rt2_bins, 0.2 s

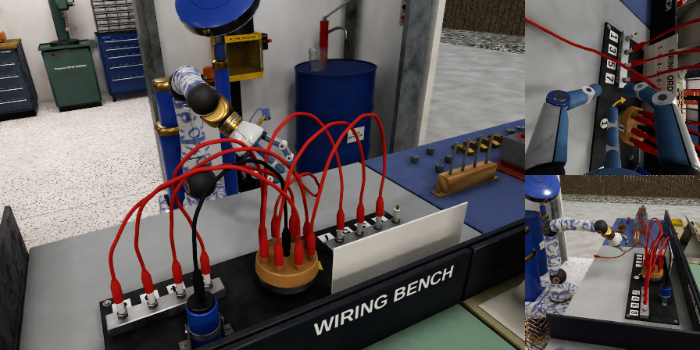R 489 100 173, 45 58 -68, 89 -32 31, 38, tips 0 -27 146, 23 14 147, -23 14 146. Base. Camera 1258 -283 592, -82 36 -45, 42 91 -4

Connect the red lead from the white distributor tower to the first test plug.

0 115 141 123 120 131 154 188 128 128 128 128 128 128 128 128 128 128 128 128
